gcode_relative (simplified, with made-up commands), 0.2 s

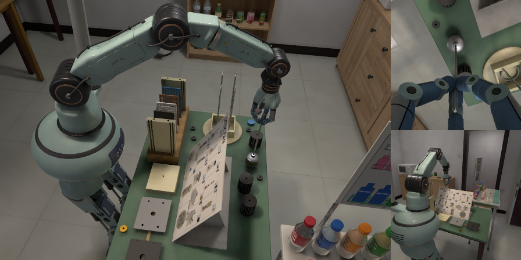R 630 119 265, 1 1 -100, -61 79 0, 1, tips 0 -9 146, 7 4 146, -8 4 147. Base. Camera 475 -725 1041, -8 69 -72, 99 14 3

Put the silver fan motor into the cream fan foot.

G91 G1 X-1.0 Y0.0 Z23.1 A0.0 B0.0 C0.0 S0.0
M100 (thumb) 0.0 2.1 -1.0
M100 (index) -2.1 -1.0 -1.0
M100 (middle) 3.0 -1.1 -1.9
